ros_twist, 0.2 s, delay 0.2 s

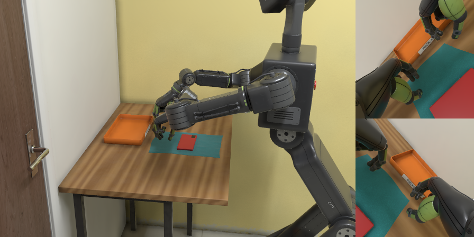R 556 -212 61, 0 1 -100, 90 43 0, 28, tips 15 25 124, 24 68 126, 6 68 125, -10 40 66, -21 39 60. L 503 -65 48, 0 0 -100, -99 10 0, 26, tips 15 -27 124, 24 -67 125, 6 -68 125, -10 -40 66, -21 -39 59. Base. Camera -39 1510 821, 27 -88 -38, -95 -30 0

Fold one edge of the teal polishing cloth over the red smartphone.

right_twist: {linear: {x: 0.002, y: 0.031, z: -0.040}, angular: {x: 0.00, y: 0.00, z: 0.00}}
right_gripper: {position: 0.028}
right_thumb: {thumb_x: 0.000, thumb_y: 0.000, thumb_z: 0.000}
right_index: {index_x: 0.000, index_y: 0.000, index_z: 0.000}
right_middle: {middle_x: 0.000, middle_y: 0.000, middle_z: 0.000}
right_ring: {ring_x: 0.000, ring_y: 0.000, ring_z: 0.000}
right_little: {little_x: 0.000, little_y: 0.000, little_z: 0.000}
left_twist: {linear: {x: 0.048, y: 0.035, z: -0.020}, angular: {x: 0.00, y: 0.01, z: -0.15}}
left_gripper: {position: 0.028}
left_thumb: {thumb_x: 0.000, thumb_y: 0.000, thumb_z: 0.000}
left_index: {index_x: 0.000, index_y: 0.000, index_z: 0.000}
left_middle: {middle_x: 0.000, middle_y: 0.000, middle_z: 0.000}
left_ring: {ring_x: 0.000, ring_y: 0.000, ring_z: 0.000}
left_little: {little_x: 0.000, little_y: 0.000, little_z: 0.000}
cmd_vel: {linear: {x: 0.000, y: 0.000}, angular: {z: 0.00}}
